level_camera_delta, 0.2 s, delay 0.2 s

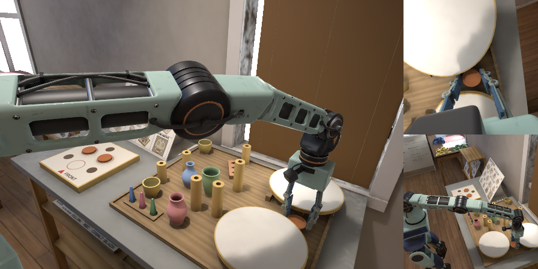R 277 504 533, -1 100 0, 77 0 -64, 52. Base. Camera 539, 1 44 90, 100 -2 0

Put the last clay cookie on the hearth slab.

R504496499500499500490 B500500500
